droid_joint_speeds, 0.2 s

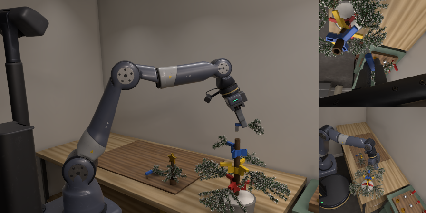R joints 43 34 50 -4 74 12, 488 -423 334, 23 -31 -92, 81 58 1, 11. Torso joints 507. Base. Camera -466 -814 590, 76 63 -18, 63 -77 -4

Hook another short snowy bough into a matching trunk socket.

[0.30, 0.11, 0.04, -0.06, -0.15, 0.12, 1.00, 0.000, 0.000, 0.000, 0.00]
